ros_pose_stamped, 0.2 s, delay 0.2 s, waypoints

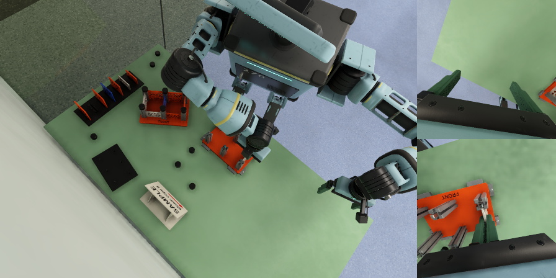R 397 59 67, 0 0 -100, 31 95 0, 3. L 439 385 152, 0 0 -100, 0 -100 0, 110. Base. Camera 815 1 1028, -39 -10 -91, -42 90 8
right_pose: {position: {x: 0.3970, y: 0.0586, z: 0.0667}, orientation: {x: -0.156, y: -0.988, z: -0.002, w: 0.002}}
right_gripper: {position: 0.0030}
left_pose: {position: {x: 0.4385, y: 0.3850, z: 0.1522}, orientation: {x: 1.000, y: 0.001, z: 0.001, w: 0.001}}
left_gripper: {position: 0.1100}
base: {forward: 0.0000, left: 0.0000, turn_left: 0.000}

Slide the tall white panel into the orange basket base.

right_pose: {position: {x: 0.3978, y: 0.0583, z: 0.0651}, orientation: {x: -0.156, y: -0.988, z: -0.002, w: 0.002}}
right_gripper: {position: 0.0209}
left_pose: {position: {x: 0.4385, y: 0.3849, z: 0.1513}, orientation: {x: 1.000, y: 0.001, z: 0.000, w: 0.001}}
base: {forward: -0.0007, left: -0.0002, turn_left: 0.000}
